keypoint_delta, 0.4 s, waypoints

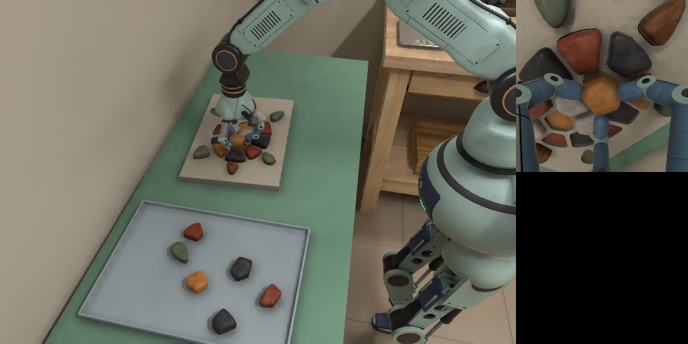R -67 724 884, -1 100 1, -100 -1 -2, 40, tips 0 -30 133, 24 13 132, -24 12 133. Base. Camera 765, -1 69 72, 100 1 0

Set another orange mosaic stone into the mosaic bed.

R499514500485500501515500501t500507497i489495494m512495493
